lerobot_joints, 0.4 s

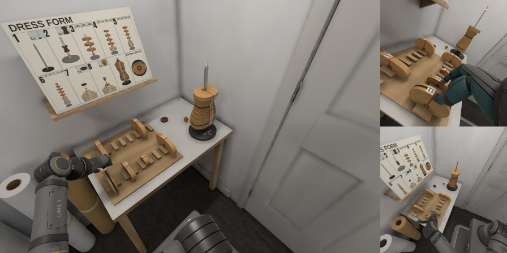R joints -77 91 -99 99 59 70 80, 520 49 139, 34 -3 -94, -5 -100 1, 16, tips 13 19 104, 13 58 105, 6 37 63. Torso joints 439. Base. Camera -1 101 717, 52 -53 -67, -71 -71 0
{"j1.pos": -76.6, "j2.pos": 91.2, "j3.pos": -99.2, "j4.pos": 99.2, "j5.pos": 58.8, "j6.pos": 70.5, "j7.pos": 80.0, "grip.pos": 19, "thumb_x.pos": 12.9, "thumb_y.pos": 19.4, "thumb_z.pos": 104.5, "index_x.pos": 12.9, "index_y.pos": 58.5, "index_z.pos": 105.4, "middle_x.pos": 5.6, "middle_y.pos": 36.8, "middle_z.pos": 62.6, "t1.pos": 438.5, "forward.pos": 0.0, "left.pos": 0.0, "turn_left.pos": 0.0}

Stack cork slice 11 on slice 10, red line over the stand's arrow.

{"j1.pos": -76.6, "j2.pos": 91.4, "j3.pos": -98.4, "j4.pos": 99.4, "j5.pos": 59.4, "j6.pos": 69.7, "j7.pos": 80.3, "grip.pos": 20, "thumb_x.pos": 13.0, "thumb_y.pos": 19.2, "thumb_z.pos": 104.5, "index_x.pos": 12.8, "index_y.pos": 58.7, "index_z.pos": 105.5, "middle_x.pos": 5.6, "middle_y.pos": 36.8, "middle_z.pos": 62.7, "t1.pos": 438.5, "forward.pos": 0.1, "left.pos": 0.0, "turn_left.pos": 0.0}
